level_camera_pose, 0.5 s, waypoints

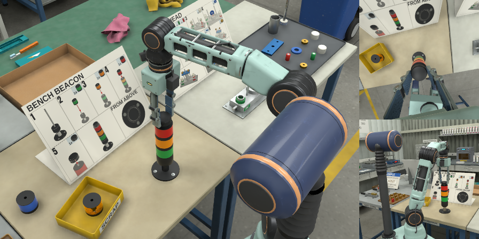R -51 837 856, 0 100 1, 62 -1 79, 47. Base. Camera 1100, 0 71 71, 100 0 0
R487709464500600501562499579047 B500500500

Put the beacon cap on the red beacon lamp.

R487711464500600501562499579036
